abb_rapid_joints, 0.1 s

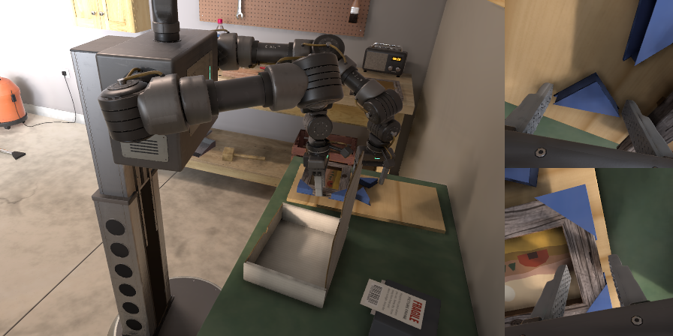R joints 101 -16 -117 87 -64 3 21, 478 77 915, 17 -2 -99, -13 -99 0, 45. L joints 95 6 -130 58 -66 21 -118, 637 205 888, -2 14 -99, -99 -12 1, 81. Torso joints 764. Base. Camera 410 -889 1525, -13 85 -50, 98 17 4
T_ROB_R: MoveAbsJ [100.7,-16.3,-117.0,86.7,-64.0,2.7,20.6], vmax, fine, tool0;
T_ROB_R: g_MoveTo 45.5;
T_ROB_L: MoveAbsJ [95.3,5.9,-129.6,58.2,-65.6,20.8,-118.4], vmax, fine, tool0;
T_ROB_L: g_MoveTo 81.5;
Set_torso [764.0];
Set_base [0.0,0.0,0.0];

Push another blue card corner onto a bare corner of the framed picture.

T_ROB_R: MoveAbsJ [100.7,-16.2,-117.0,86.9,-64.0,2.6,20.7], vmax, fine, tool0;
T_ROB_R: g_MoveTo 5.5;
T_ROB_L: MoveAbsJ [95.3,5.9,-129.6,58.3,-65.6,20.8,-118.4], vmax, fine, tool0;
